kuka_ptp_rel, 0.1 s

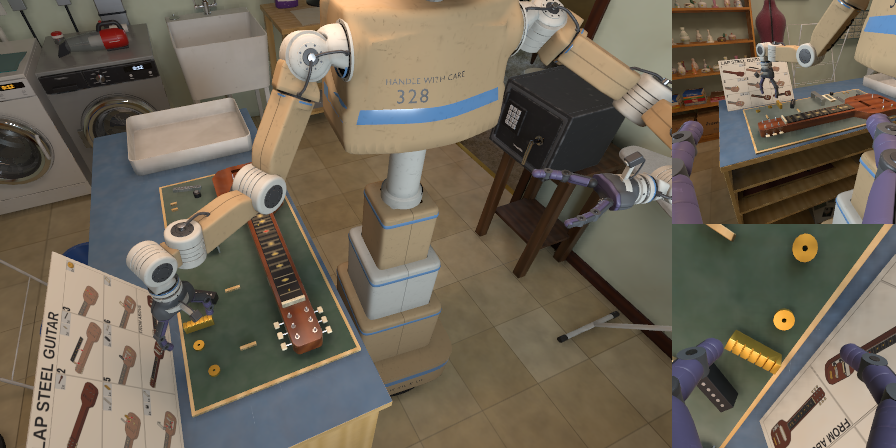R joints 19 25 51 65 2 -97 -2, 275 -647 98, -1 1 -100, 57 -82 -1, 94, tips 0 -57 146, 0 54 147. L joints 60 40 -58 70 -72 59 108, 381 128 372, -25 -97 -7, -97 25 0, 126, tips 0 75 146, 0 -74 147. Torso joints 711. Base. Camera 802 -461 888, -67 21 -71, 30 95 -1

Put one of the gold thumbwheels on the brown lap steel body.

R: PTP_REL {A1 0.13, A2 0.05, A3 -0.01, A4 -2.29, A5 -0.03, A6 2.18, A7 0.02}
R: GRIP(78.7)
R: SET_thumb({thumb_x 0.0, thumb_y 3.0, thumb_z 0.0})
R: SET_index({index_x 0.0, index_y -3.7, index_z -2.0})
